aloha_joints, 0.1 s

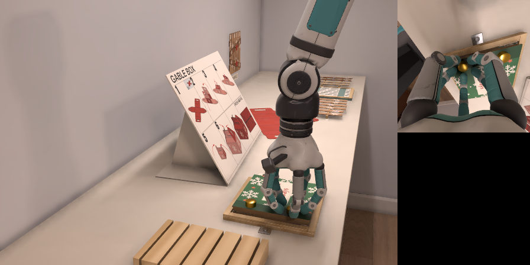R joints -5 61 100 0 19 81, 555 42 847, 0 0 -100, 24 -97 0, 32, tips 0 -23 147, 23 -7 146, 14 20 147, -14 19 147, -22 -8 146. Torso joints 866. Camera 519 776 1244, 28 -90 -32, -96 -29 -2
[-0.082, 1.067, 1.743, 0.000, 0.333, 1.414, 0.20, 0.000, -0.023, 0.147, 0.023, -0.007, 0.146, 0.014, 0.020, 0.147, -0.014, 0.019, 0.147, -0.022, -0.008, 0.146, 0.866]

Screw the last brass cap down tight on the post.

[-0.080, 1.064, 1.746, 0.019, 0.334, 0.992, 0.20, 0.000, -0.023, 0.146, 0.023, -0.007, 0.146, 0.014, 0.019, 0.147, -0.014, 0.019, 0.147, -0.023, -0.008, 0.146, 0.866]
